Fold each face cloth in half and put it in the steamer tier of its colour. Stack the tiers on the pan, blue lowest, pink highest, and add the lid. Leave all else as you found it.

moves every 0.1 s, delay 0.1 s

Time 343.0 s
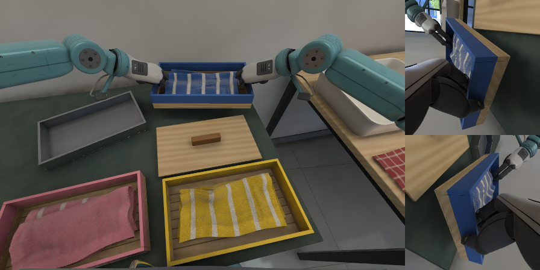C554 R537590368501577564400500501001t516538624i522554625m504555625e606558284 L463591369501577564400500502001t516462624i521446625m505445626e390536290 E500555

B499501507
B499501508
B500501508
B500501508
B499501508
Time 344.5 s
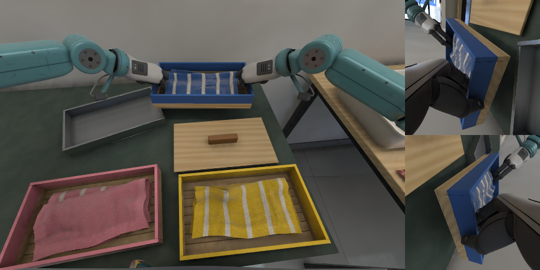C554 R537590368501576564400500501001t516538624i522554625m504555625e606558284 L463590369501577564400500502001t516462624i521446625m505445626e391536290 E500555

B500501508
B500501507
B499501506
B499501506
B499501506
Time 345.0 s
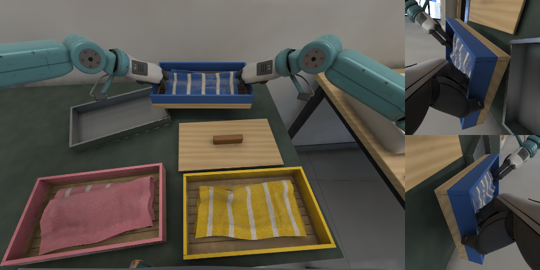C554 R537590368501577564400500501001t516538624i521554625m503555625e606558284 L463591369501577564400500502001t516462624i521446625m505445626e391536290 E500555

B500501505
B500500505
B500500504
B500500503
B500501502
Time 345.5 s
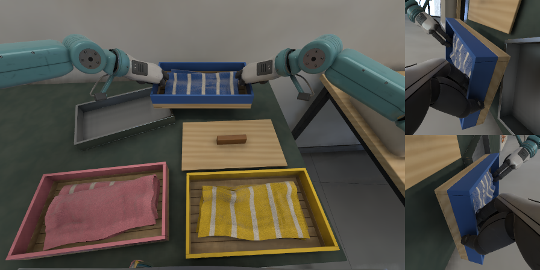C554 R537590368501577564400500501001t516538624i521554625m503555625e606558284 L463591369501577564400500502001t516462624i521446625m505445626e391536290 E500555

B500500502
hold
hold
B499501502
B499501506
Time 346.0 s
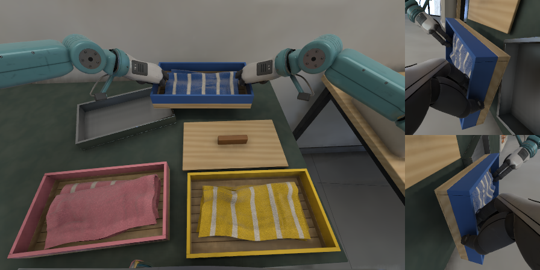C554 R537590368501577564400500501001t516538624i521554625m503555625e605558284 L463591369501577564400500502001t516462624i521446625m505445626e390536290 E500555

B499501510
B499501513
B499502514
B499502514
Rt501522490i498487494m501488493 B499501511
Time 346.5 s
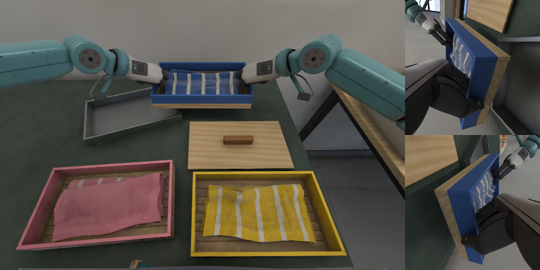C554 R537590368501577564400500501001t516538624i521554625m503555625e606558284 L463591369501577564400500502001t516462624i521446625m505445626e390536290 E500555

B500501507
hold
hold
B500500500
B499500502
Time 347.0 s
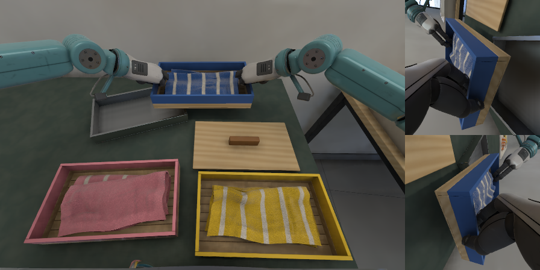C554 R537590368501577564400500501001t514538623i519554625m502554625e606558284 L463591369501577564400500502001t516462624i521446625m505445626e391536290 E500555

hold
B500500503
R500499500500501501500 B500500503
B500500504
B500501505
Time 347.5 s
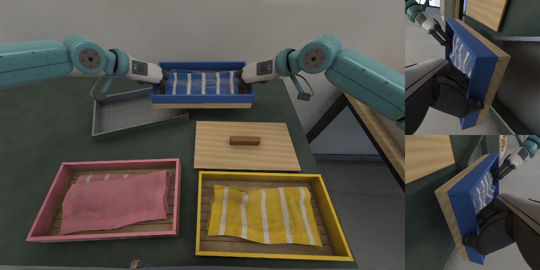C554 R537590368501577564400500502001t514538623i519554625m502554625e606558284 L463591369501577564400500502001t516462624i521446625m505445626e390536290 E500555

B500501505
B499501505
B499501506
B500500507
B500500507
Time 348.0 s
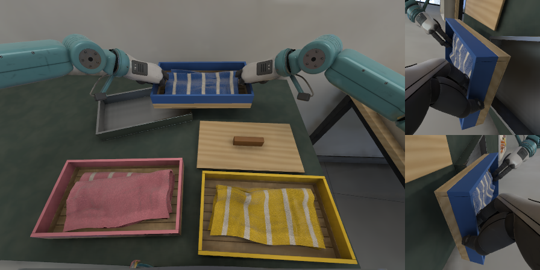C554 R537590368501577564400499502001t514538623i519554625m502554625e605558285 L463590369501577564400500502001t516462624i521446625m505445626e390536290 E500555

R501500500 B499501507
B499501507
B499501508
B500501508
B500501508
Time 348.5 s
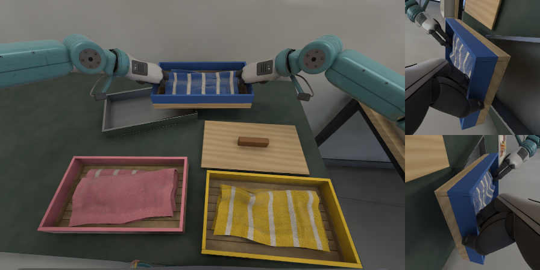C554 R537590368501577564400499501001t514538623i519554625m502554625e606558284 L463590369501577564400500502001t516462624i521446625m505445626e391536290 E500555

Li498515493m499513493 B499501508
B499501509
B499501509
Li500516493m503510495 B500501509
Rt502523491i501488495m503488493 B500501509
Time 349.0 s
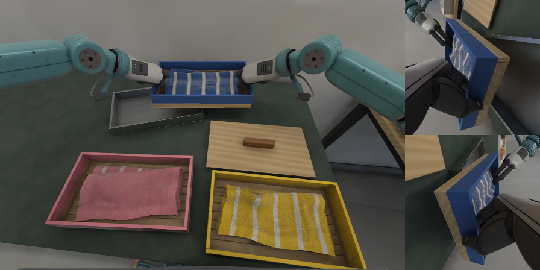C554 R537590368501577564400499502001t514538623i519554625m502554624e605558285 L463591369501577564400500502001t514462624i519446625m501446626e390536290 E500555

B499501509
Lm501512494 B499501508
B499501508
B499501509
B499501509
